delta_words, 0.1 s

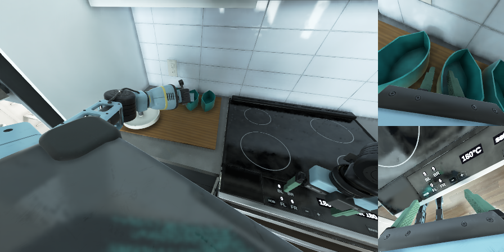R 365 423 113, 0 100 0, 85 0 -53, 110. L -22 474 744, 3 57 82, 100 -1 -3, 30. Base. Head 32 45. Camera 1438, 0 71 71, 100 0 0

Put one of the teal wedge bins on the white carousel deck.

R right 0 L left 1 tipaway 0 close 30 B500500500 E500500
